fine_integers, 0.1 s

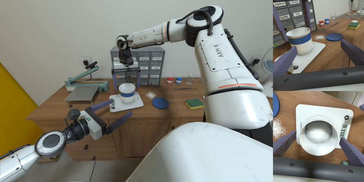R 512 -378 920, 2 -1 -100, 56 83 0, 128. L 416 -241 911, 7 -98 -18, -100 -7 0, 128. Camera 131 -64 1240, 56 -59 -58, -72 -69 0
51204,-37797,92011,9064,29846,-48,12774,41614,-24067,91092,14017,-13025,11647,12800

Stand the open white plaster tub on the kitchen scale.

51191,-37805,92010,9069,29855,-51,12774,41618,-24057,91094,14007,-13018,11649,12800
